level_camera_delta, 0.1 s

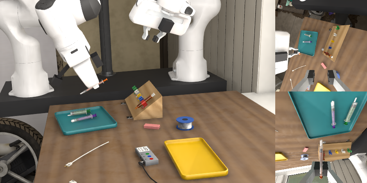R -142 279 1095, 37 89 26, -26 -16 95, 5. L 38 154 1168, -44 87 20, 81 30 50, 26. Camera 1162, -1 27 96, 100 3 0

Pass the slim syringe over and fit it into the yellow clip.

R513481503501504481495 L501506491509492515500
